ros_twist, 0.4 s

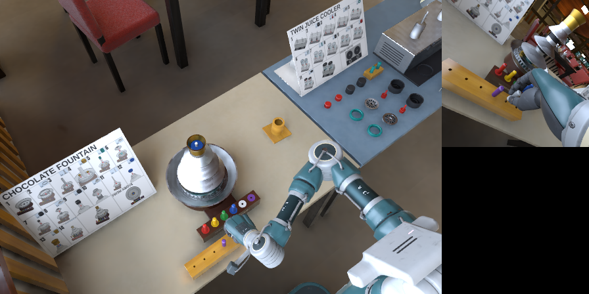R 427 100 97, 14 0 -99, 99 -1 14, 3, tips 16 38 125, 24 54 125, 6 60 126, -10 40 61, -21 40 55. Base. Camera 161 302 1222, 43 -28 -86, -59 -81 -3

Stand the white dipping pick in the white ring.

twist: {linear: {x: 0.033, y: -0.038, z: 0.161}, angular: {x: 0.00, y: 0.01, z: -0.12}}
gripper: {position: 0.000}
thumb: {thumb_x: 0.000, thumb_y: 0.000, thumb_z: 0.000}
index: {index_x: 0.000, index_y: 0.000, index_z: 0.000}
middle: {middle_x: 0.000, middle_y: 0.000, middle_z: 0.000}
ring: {ring_x: 0.000, ring_y: 0.002, ring_z: -0.005}
little: {little_x: -0.002, little_y: 0.001, little_z: -0.005}
cmd_vel: {linear: {x: 0.000, y: 0.000}, angular: {z: 0.000}}
